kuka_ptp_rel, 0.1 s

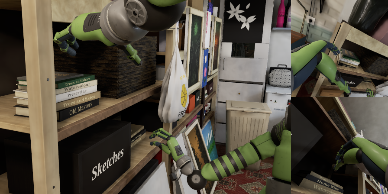R joints 91 90 53 101 -84 -79 -41, 599 -573 98, 92 -38 -2, 2 -1 100, 16, tips 15 25 147, 23 56 144, 6 57 144. L joints -25 -11 2 138 12 -10 33, 482 23 509, 30 -81 -51, -95 -25 -17, 118, tips 15 27 141, 23 -110 144, 6 -110 144. Torso joints 355. Camera 175 538 550, 38 -90 -21, -92 -39 2

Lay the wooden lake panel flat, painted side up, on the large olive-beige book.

END
